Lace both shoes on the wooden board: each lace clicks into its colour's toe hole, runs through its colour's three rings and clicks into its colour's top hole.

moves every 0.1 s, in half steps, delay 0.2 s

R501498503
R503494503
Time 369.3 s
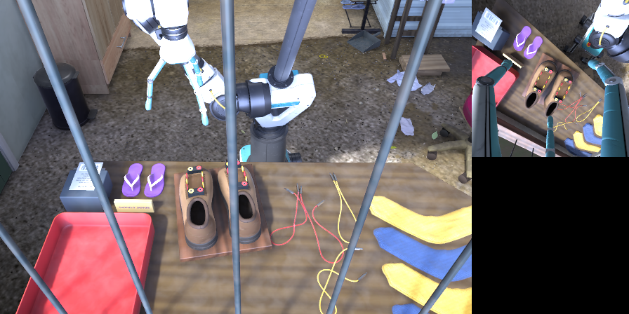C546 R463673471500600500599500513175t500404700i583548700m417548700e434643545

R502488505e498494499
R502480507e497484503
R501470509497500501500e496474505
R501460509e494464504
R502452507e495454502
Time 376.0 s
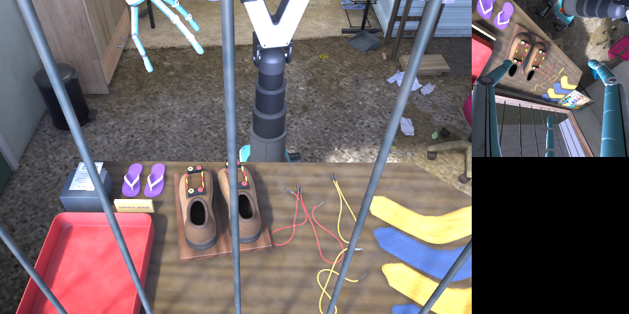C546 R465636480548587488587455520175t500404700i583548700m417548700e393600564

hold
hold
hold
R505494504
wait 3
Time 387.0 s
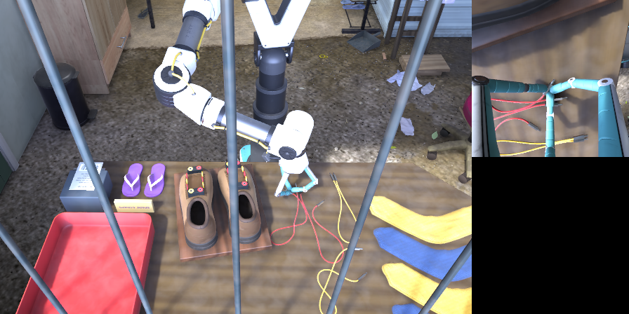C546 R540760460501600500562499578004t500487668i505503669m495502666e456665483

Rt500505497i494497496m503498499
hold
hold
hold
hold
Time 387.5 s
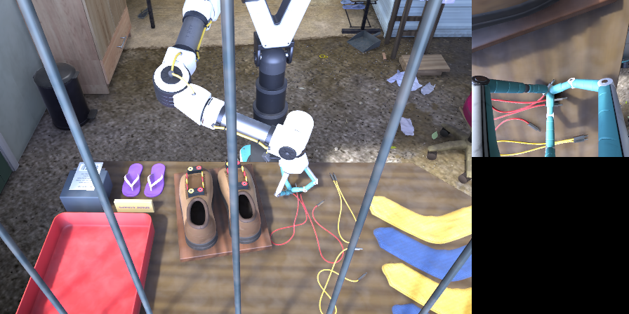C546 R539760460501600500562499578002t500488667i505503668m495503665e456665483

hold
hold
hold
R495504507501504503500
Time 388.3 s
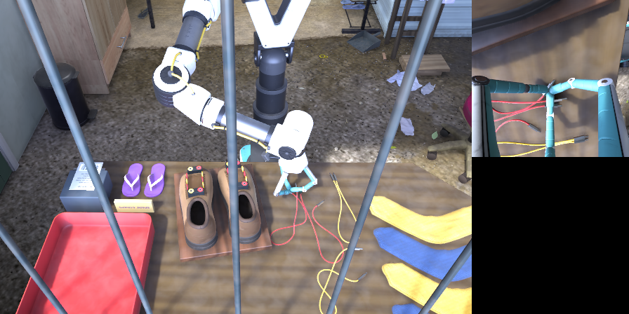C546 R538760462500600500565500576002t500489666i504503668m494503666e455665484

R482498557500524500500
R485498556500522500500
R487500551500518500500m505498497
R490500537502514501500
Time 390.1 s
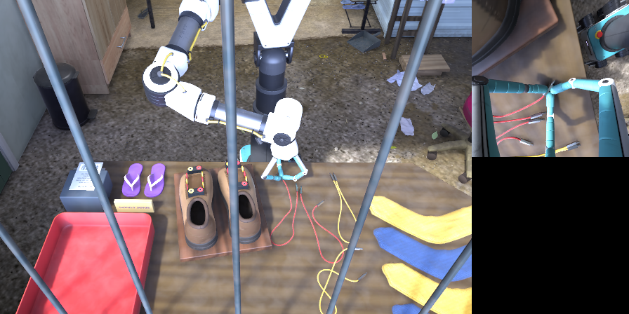C546 R533760475500600501578500562006t500487666i506504668m493504667e448667487

Rt500498501i506503499
Rt500502501
Rt500503501
hold
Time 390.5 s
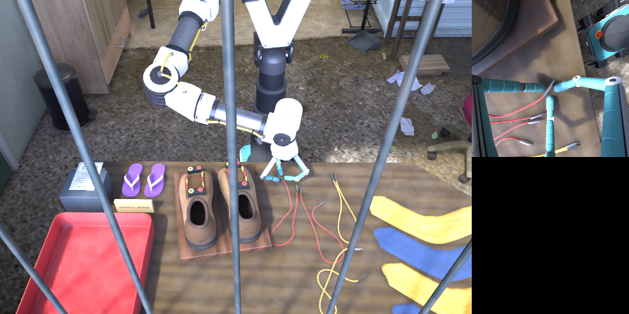C546 R533760475500600501578500562020t500482667i514508668m487507667e448667487

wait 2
R501496503
R501486503
R503474499
R511458489
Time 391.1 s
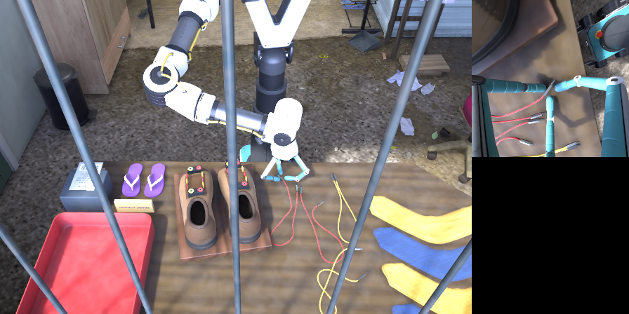C546 R533760475500600501578500562018t500484667i514508668m487507667e448667487

R521450478
R525452473
R523460475
R517474485
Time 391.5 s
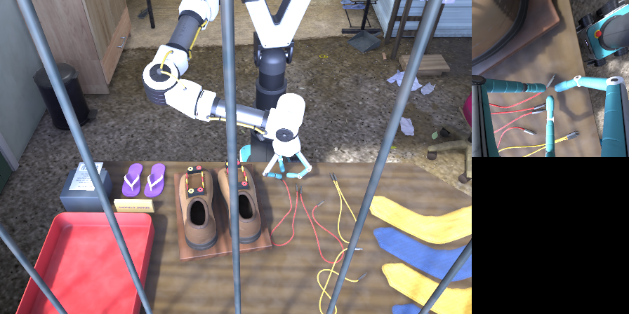C546 R536753472500600500578500562018t500484667i514508668m487507667e450664485

hold
hold
hold
hold
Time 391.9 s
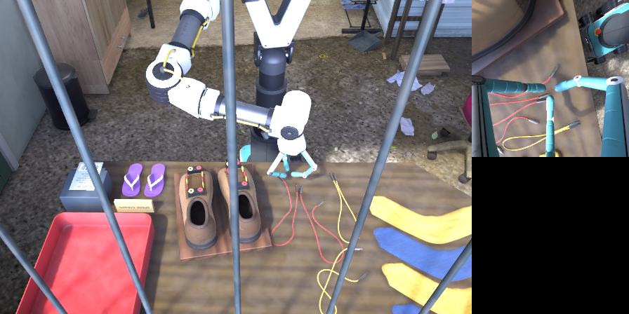C546 R538750470500600501578500562018t500484667i514508668m487507667e451663484

R500512500500510500500
R496530499500520500500
R494546500500528500500e497518507
R494552500497528501500e496522509
R496546499497520501500
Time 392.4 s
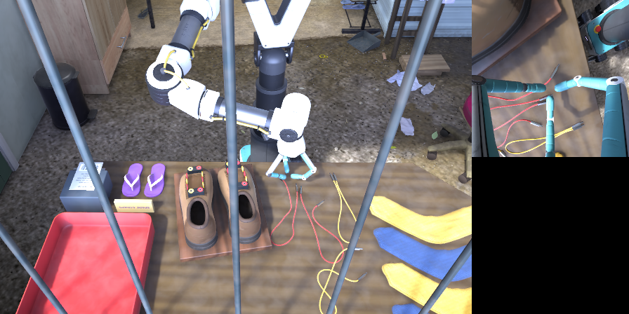C546 R537754469500600501583500555018t500484667i514508668m487507667e451665485

R499534502
R502520501500504500500
hold
Rm499501501
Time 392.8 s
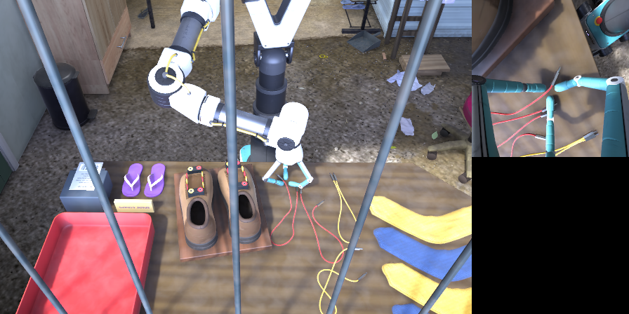C546 R536761469500600500588500548018t500484667i514508668m487507666e452668485

R501502503500500500500m499501502
Rm498501502
hold
Rt500504501i496497500m503498502
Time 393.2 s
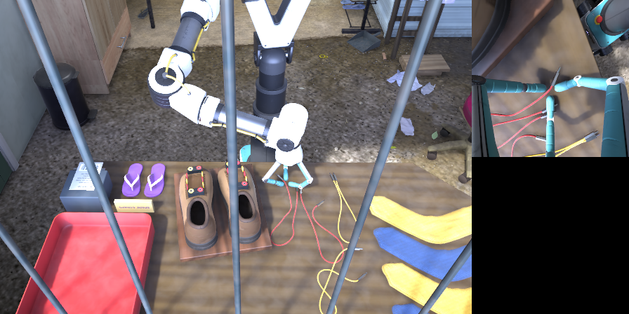C546 R537761469500600500588500547018t500484667i514508668m487507666e452668486

Rm503498501
Rt500504500i496498500m503498501
Rt500505500i495498500m504498501
Ri495498500m504498501
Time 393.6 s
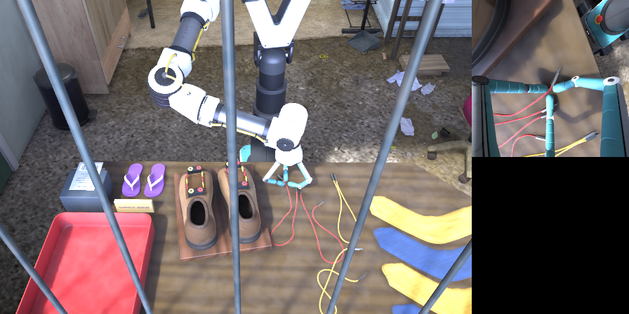C546 R536761469500600500588500547010t500489667i510505668m490505667e451668486

Rt500504501i496497500m504498501
Rt500504501i496497500m504498501
Rt500504500i495497499m504498500
Rt500505500i495497499m505498500
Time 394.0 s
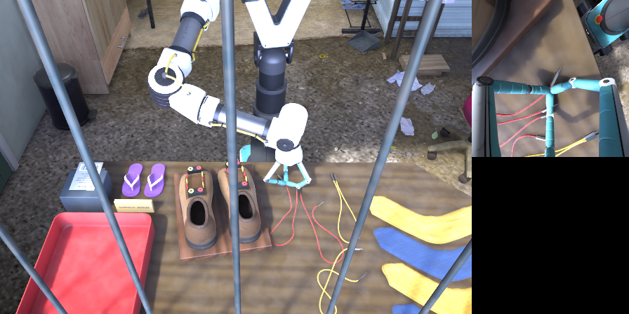C546 R536760469500600500588500547001t500493668i506504668m494503668e452668486

Rt500506500i499499499m506497499
Rt500501499i498498498m502500498
Rt500509494i489493492m511494492
Rt500515488i480487485m519489485
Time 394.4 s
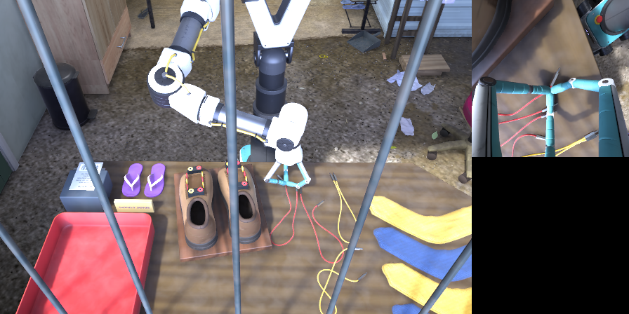C546 R536760469500600500588500547000t500495668i506504669m494503669e452668486

Rt500521485i475485480m525486481
hold
hold
Ri476485481
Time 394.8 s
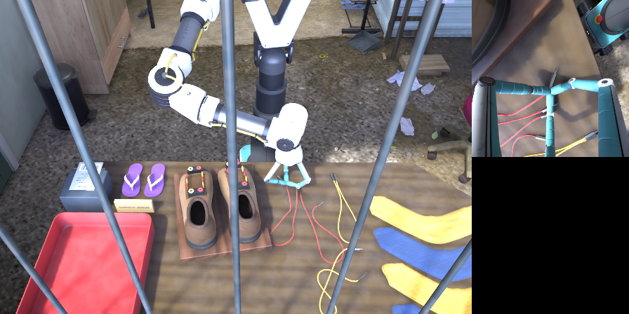C546 R537761469500600500588500547000t500496666i504504667m495503667e451668486

hold
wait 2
R500498504
R500490504
R501474503
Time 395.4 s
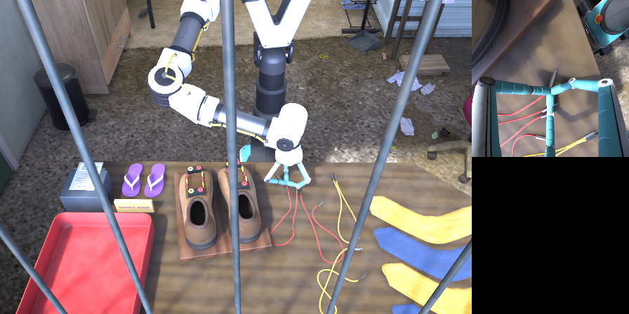C546 R537760469501600500588500547000t500496666i504504668m495503667e451668486

R502452501
R502434501
R501424503
R501428503
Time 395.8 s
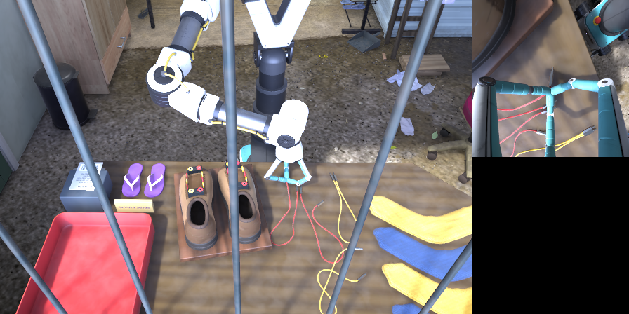C546 R537755469500600500588500547000t500496666i504504668m495503667e451665485

R501442503
R501462503
hold
hold
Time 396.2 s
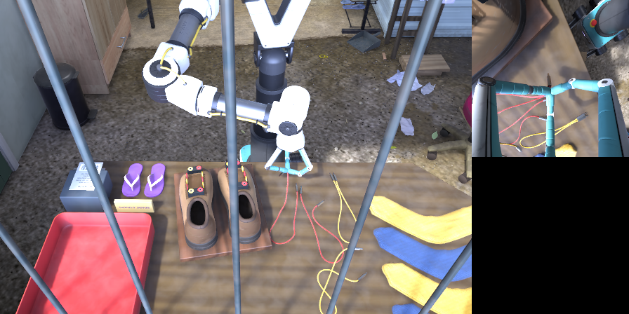C546 R536744469500600500588500547000t500496666i504504668m495503667e450661484

hold
hold
R504484500499486502500
R505470498496468505500
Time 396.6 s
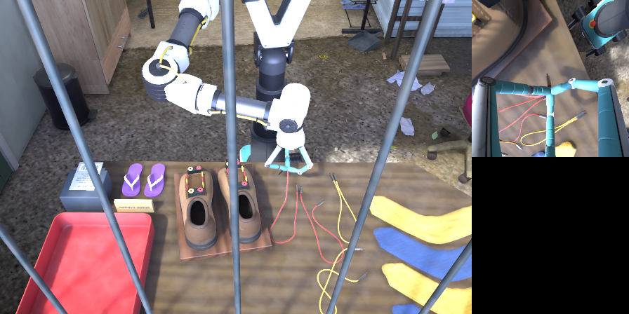C546 R536744469500600500588500547000t500496666i504504668m495503667e450661484

R508452495495444509500
R508440495495426513500e526448478
R509430493496414516500
R510426491495410518500
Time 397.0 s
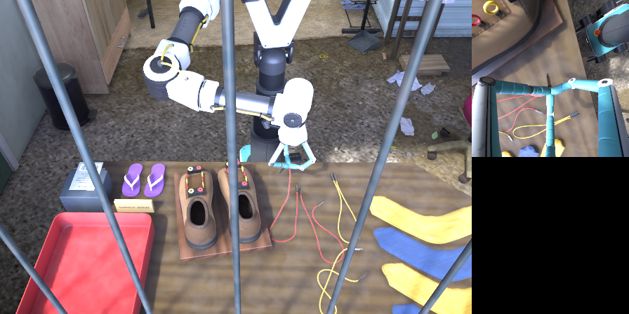C546 R537737468496600497572505569000t500496666i504504668m495503667e452656481

R510426491497410518500
R509426493499410519500
R511426494502410522500
R510426491504410523500t500519486
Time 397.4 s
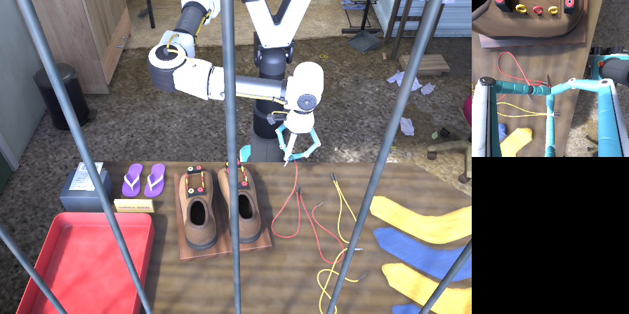C546 R538725466489599491528511595000t500496666i504504668m495503667e458646478

R512426492506410524500
R510426491506410524500
R510426491507410526500
R510426491509412527500
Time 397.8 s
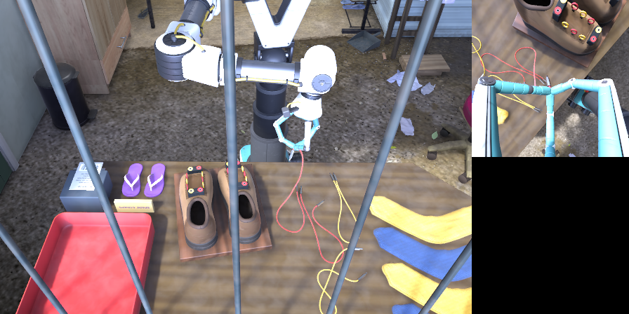C546 R539713463482597486475509596000t500496666i504504667m495503667e464636476

R510426491511412528500e531432497
R509426493512412530500e533410502
R508426495514412531500e534404507
R508426495516414532500e536400512
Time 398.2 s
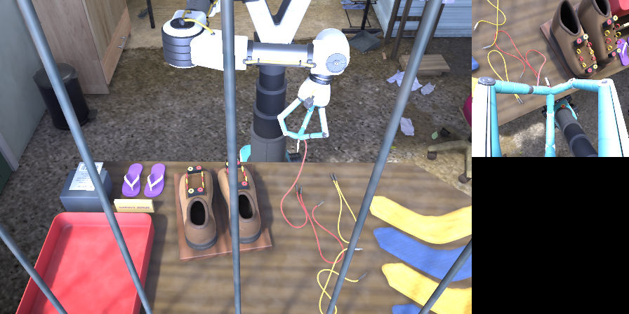C546 R540701461475595480430496571000t500496666i504504667m495503667e470624475

R508428495517416533500e535414514
R508426495519416535500e534416517
R508428497520416536500e533418521
R508428497521416534500e529416526
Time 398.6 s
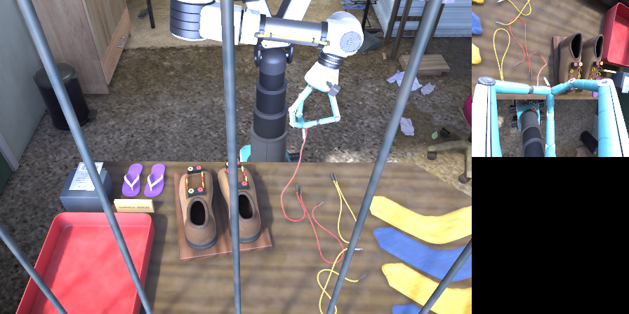C546 R541689460468592475407476529000t500496666i504504667m495503667e476609477

R505428498522416532500e514416531
R504426500521414528500e497430529
R502428501520412525500
R502428501520412525500
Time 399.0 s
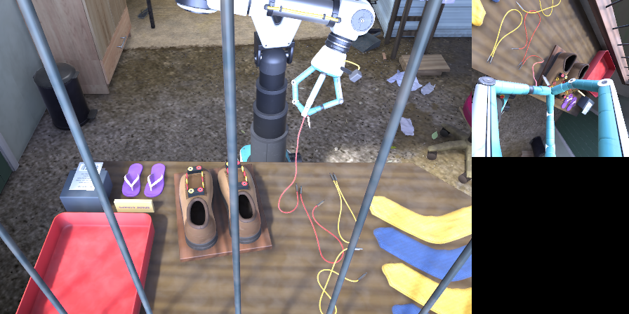C546 R541677458465588469412458479000t500496666i504504667m495502667e480595482

R503428499520412527500
R504426500518412531500
R504428500517412533500
R504428500517414534500
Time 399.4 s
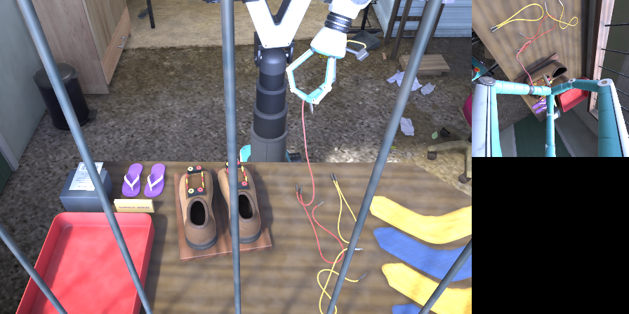C546 R541665457469587462441451435000t500496666i504504667m495502667e476588485

R503428499515414538500e487452529
R504428500513414539500e489440539
R504428501512416541500e489444539
R505426504510420540500
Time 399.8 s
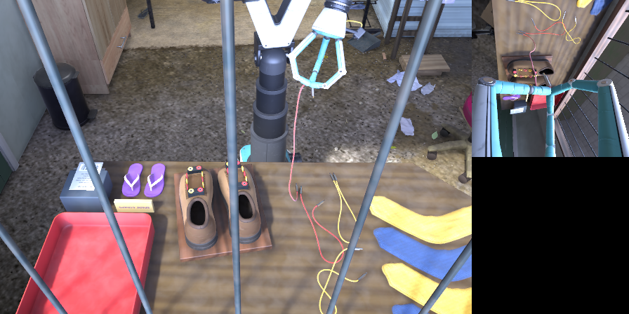C546 R542653456472585455491451413000t500496666i503504667m495503667e474581490

R504422501507430537500
R503416499504442529500
R502406501499458519500
R500402504496472509500
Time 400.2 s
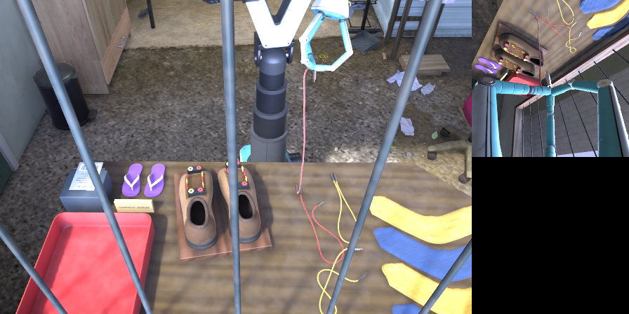C546 R543640456475581447537458417000t500496666i503504667m495503667e472574495

R505414508495484502500e485460539
R511432511e494454543
R513456510496496499500e500464534
hold
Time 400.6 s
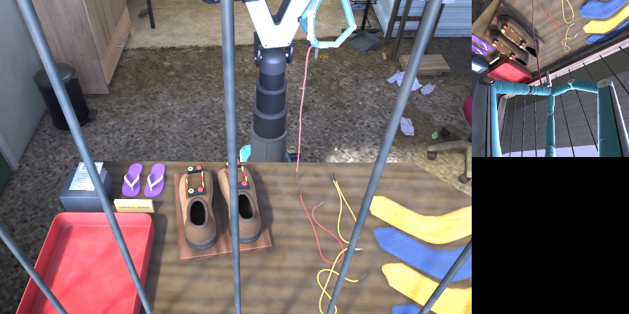C546 R543626456480579443549458424000t500496666i503504667m495503667e470568501

hold
hold
hold
hold
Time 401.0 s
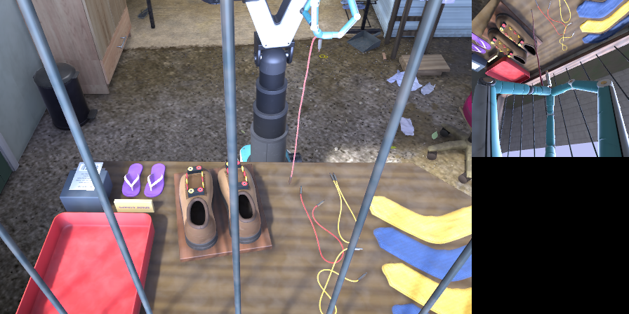C546 R544623456480579442550457425000t500496666i503504667m495503667e470565503

hold
hold
R500500504
R502500505
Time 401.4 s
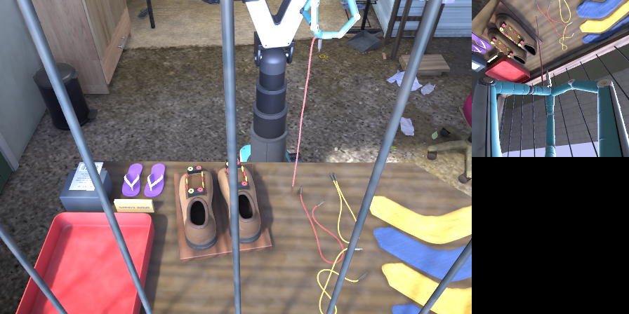C546 R544623456480579442550457425000t500496666i503504667m495503667e470565503

hold
R503498503
hold
hold
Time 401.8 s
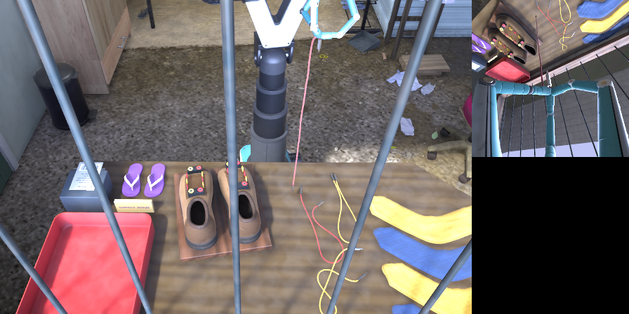C546 R544623457480579442549457425000t500496666i503504667m495503667e470565503

hold
hold
hold
hold
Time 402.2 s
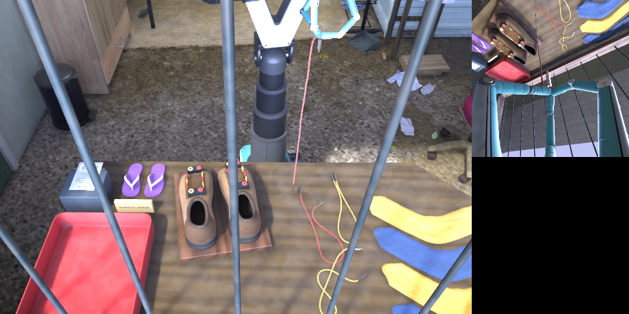C546 R544623456480579442550457425000t500496666i503504667m495503667e470565503

R513498510
R524498516
R533498521502502501500
R536498525
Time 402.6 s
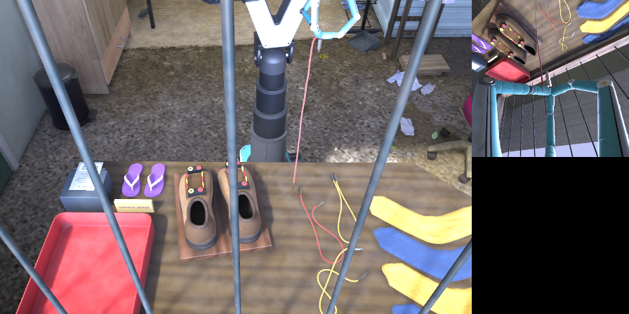C546 R545623457480579442549457425000t500496666i503504667m495503667e471565503

R536498525502502501500
R534498524
R534498524502500501500
R534496524502502501500
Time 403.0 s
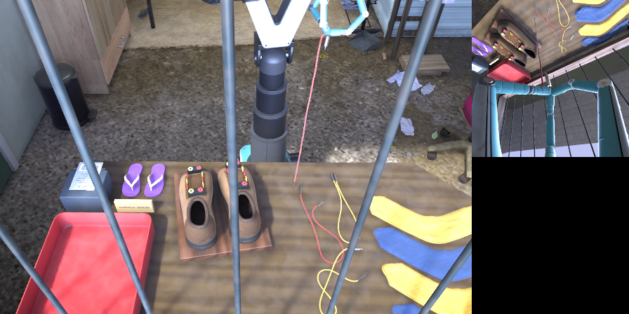C546 R551623461479580443549458424000t500496666i503504667m495503667e477564504

R534498524
R536498525502502501500
R536498525
R534498524501502503500e536484518
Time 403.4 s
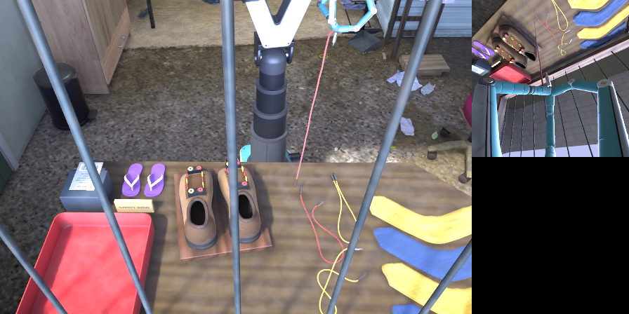C546 R556623465479580444548459423000t500496666i503504667m495503667e483564504

R531498520e533478526
R527498519501502503500e530478527
R520496514
R510498508
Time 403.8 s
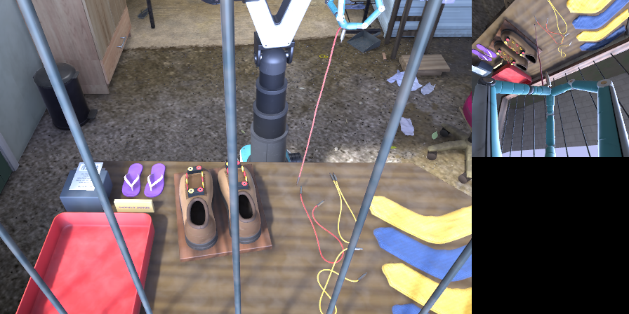C546 R561623468477580445548460422000t500496666i503504667m495503667e489560508

hold
hold
hold
hold
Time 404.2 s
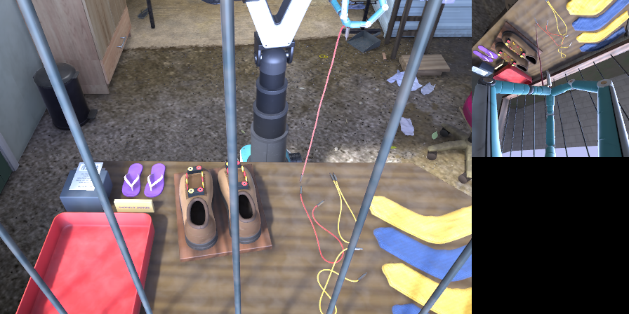C546 R562623469477580445548461422000t500496666i503504667m495503667e490560509

hold
hold
hold
hold
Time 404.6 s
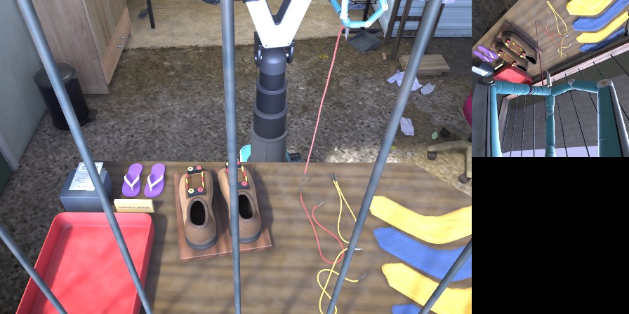C546 R562623469477580445548461422000t500496666i503504667m495503667e490560509

hold
hold
hold
R506510502499500502500
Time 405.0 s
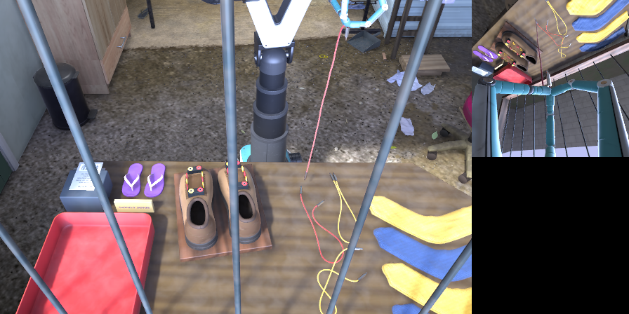C546 R562623469477580445548461422000t500496666i503504667m495503667e490560509

R506526500499502502500
R507548498500504504500
R503564499502504507500
R489574500502504507500
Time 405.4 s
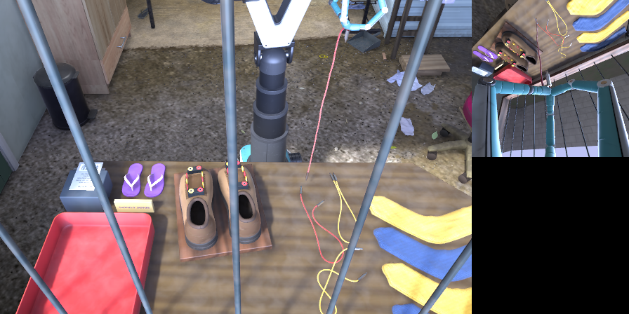C546 R562627468476580445548461421000t500496666i503504667m495503667e491561507

R478576502502504507500
R463578503500504504500e489518479
R452580503502504505500
R443582504502504505500
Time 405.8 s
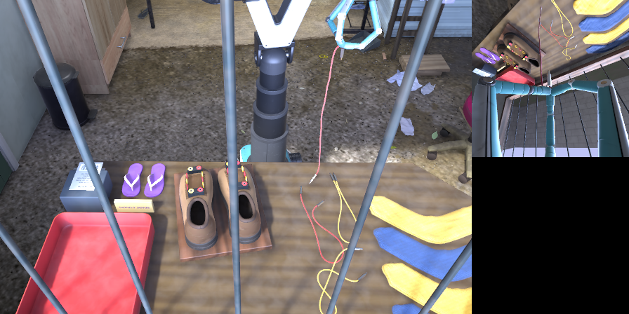C546 R559640468471579447547463420000t500496666i503504667m495503667e493565504

R433586506502506507500
R427590506502506507500
R422594506502506507500
R422600506502504507500e470532473
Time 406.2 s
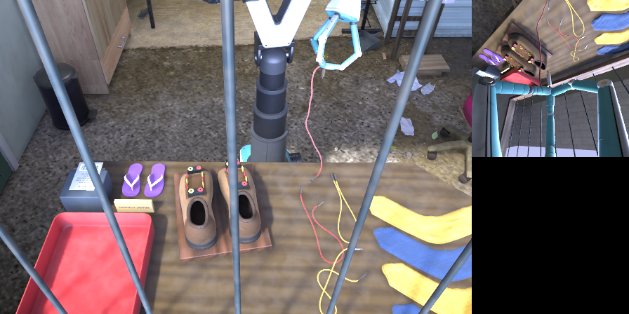C546 R548654468467579448546465418000t500496666i503504667m495503667e488568499

R423604505502504507500
R427610506502504507500
R429614505502506507500
R426612503502506507500
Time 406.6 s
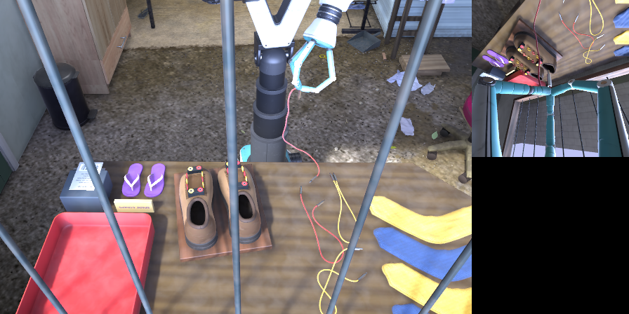C546 R534672468463578449545468417000t500496666i503504667m495503667e483574494

R420606501500506506500e480546469
R408590499500504506500e464538475
R394578497500504506500e447534482
R383566493502504507500e428532487
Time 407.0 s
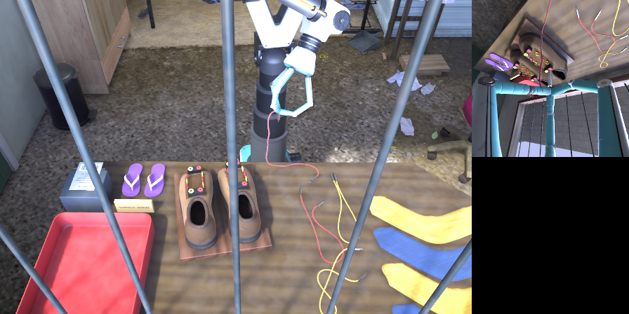C546 R520690468458576451544469416000t500496666i503504667m495503667e481582489

R377562491502504507500e416536491
R375558490502504507500e393558488
R377558491502506507500e372586487
R377556491502506507500e370586497
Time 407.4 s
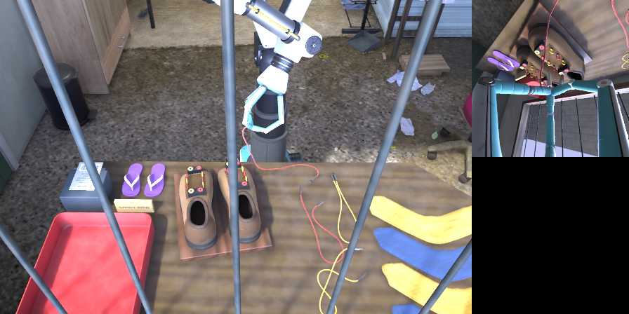C546 R500701466454575452543472414000t500496666i503504667m495503667e468588487

R381556490500506506500e372588508
R393554493499504508500e392578514
R410552495499504508500e404580516
R427548495499504508500e430566514
